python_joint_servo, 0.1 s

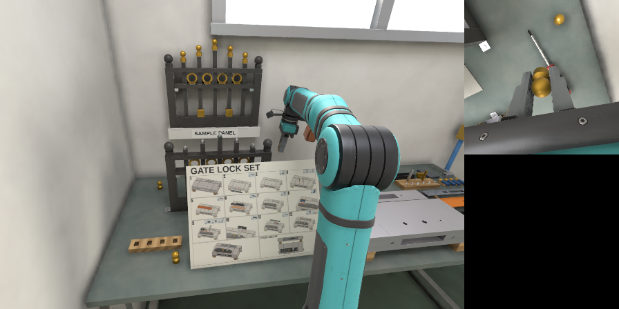R joints 31 7 89 9 84 90, 653 -321 188, 7 13 -99, 85 -53 -1, 21. Base. Camera -70 323 615, 78 -44 -44, -47 -88 3
arm.servo_j([0.546, 0.127, 1.547, 0.149, 1.470, 1.571])
arm.gripper.move(0.021)
base.move(0.000, 0.000, 0.000)

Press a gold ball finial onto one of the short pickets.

arm.servo_j([0.493, 0.068, 1.495, 0.113, 1.585, 1.649])
arm.gripper.move(0.000)
